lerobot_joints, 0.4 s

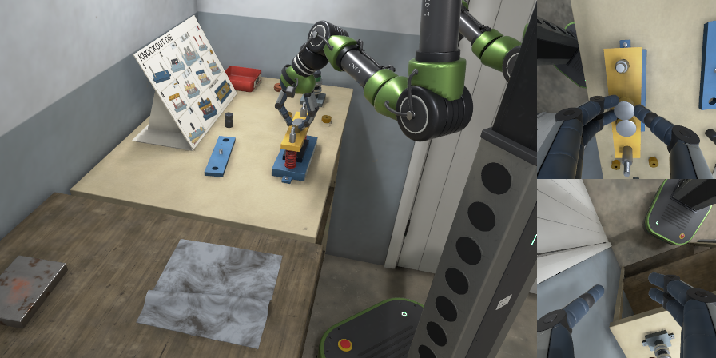R joints 3 -7 116 -32 -86 -128, 446 -300 168, 0 0 -100, -50 87 0, 60, tips 0 -39 145, 12 38 146, -12 38 146. L joints -2 -21 122 -24 -72 -138, 375 248 128, -3 -3 -100, 79 61 -4, 19, tips 0 18 145, 12 -18 146, -12 -19 146. Torso joints 827. Base. Camera -510 874 671, 70 -44 -56, -50 -86 4
{"right_j1.pos": 3.4, "right_j2.pos": -6.6, "right_j3.pos": 116.2, "right_j4.pos": -32.4, "right_j5.pos": -85.6, "right_j6.pos": -127.7, "right_grip.pos": 47, "right_thumb_x.pos": 0.0, "right_thumb_y.pos": -39.1, "right_thumb_z.pos": 145.1, "right_index_x.pos": 11.5, "right_index_y.pos": 37.6, "right_index_z.pos": 146.2, "right_middle_x.pos": -11.5, "right_middle_y.pos": 37.6, "right_middle_z.pos": 146.2, "left_j1.pos": -2.4, "left_j2.pos": -21.1, "left_j3.pos": 122.0, "left_j4.pos": -24.4, "left_j5.pos": -71.6, "left_j6.pos": -138.1, "left_grip.pos": 15, "left_thumb_x.pos": 0.0, "left_thumb_y.pos": 17.6, "left_thumb_z.pos": 144.6, "left_index_x.pos": 11.5, "left_index_y.pos": -18.2, "left_index_z.pos": 146.2, "left_middle_x.pos": -11.5, "left_middle_y.pos": -18.9, "left_middle_z.pos": 146.5, "t1.pos": 827.4, "forward.pos": 0.0, "left.pos": 0.0, "turn_left.pos": 0.0}

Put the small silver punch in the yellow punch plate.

{"right_j1.pos": 3.4, "right_j2.pos": -6.6, "right_j3.pos": 116.1, "right_j4.pos": -32.4, "right_j5.pos": -85.6, "right_j6.pos": -127.6, "right_grip.pos": 48, "right_thumb_x.pos": 0.0, "right_thumb_y.pos": -39.5, "right_thumb_z.pos": 144.9, "right_index_x.pos": 11.5, "right_index_y.pos": 37.3, "right_index_z.pos": 146.4, "right_middle_x.pos": -11.5, "right_middle_y.pos": 37.3, "right_middle_z.pos": 146.4, "left_j1.pos": -2.4, "left_j2.pos": -21.2, "left_j3.pos": 120.2, "left_j4.pos": -24.7, "left_j5.pos": -69.9, "left_j6.pos": -137.2, "left_grip.pos": 4, "left_thumb_x.pos": 0.0, "left_thumb_y.pos": 8.1, "left_thumb_z.pos": 140.8, "left_index_x.pos": 11.5, "left_index_y.pos": -9.6, "left_index_z.pos": 143.4, "left_middle_x.pos": -11.5, "left_middle_y.pos": -10.1, "left_middle_z.pos": 143.6, "t1.pos": 827.4, "forward.pos": 0.0, "left.pos": 0.0, "turn_left.pos": 0.0}
